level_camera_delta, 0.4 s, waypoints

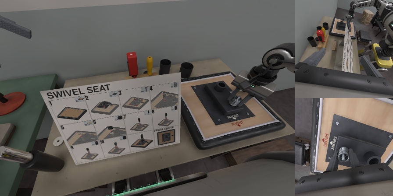R 377 394 291, 0 100 0, -67 0 74, 31. L -285 120 231, 81 58 11, 14 0 -99, 110. Base. Head -12 52. Camera 1249, 0 79 61, 100 0 0

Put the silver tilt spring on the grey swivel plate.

R500509500500500500469 L500500500 B500500500
